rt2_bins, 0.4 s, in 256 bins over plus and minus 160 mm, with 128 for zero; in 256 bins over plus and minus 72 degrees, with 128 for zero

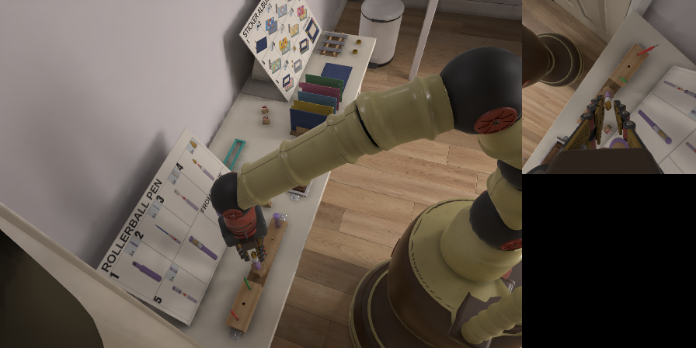R 475 326 140, 1 0 -100, 61 79 0, 20. Camera 180 545 997, 39 -40 -83, -82 -56 -11

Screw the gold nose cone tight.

0 127 128 128 128 128 148 239
